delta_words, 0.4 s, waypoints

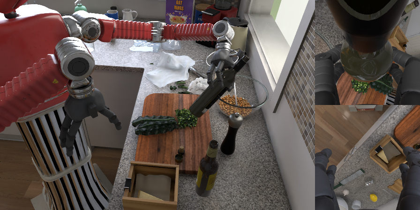R -175 522 480, 0 100 0, 78 0 63, 126, tips 18 -74 147, 18 74 147, -18 74 147, -18 -74 147. L 255 607 809, -8 61 -79, -74 -57 -37, 37, tips 19 26 145, 18 -27 145, -18 -37 146, -18 35 146. Camera 820, 0 65 76, 100 -1 0

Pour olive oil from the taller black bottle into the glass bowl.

R left 1 tipaway 0 L left 20 down 10 away 40 tipaway 4 ccw 6 tipleft 16 close 15t500484495i500530488m500538487r500465489
